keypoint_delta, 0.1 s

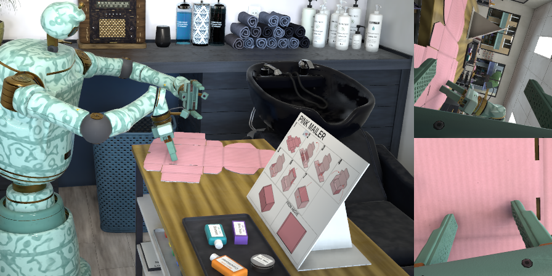R -89 724 1970, 31 95 3, 10 0 -99, 68. L -3 624 2289, 40 6 -91, 3 -100 -5, 110. Base. Camera 741, 1 32 95, 100 -4 0

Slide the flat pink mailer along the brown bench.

R497508503495503504499501495 L501500500 B500500500
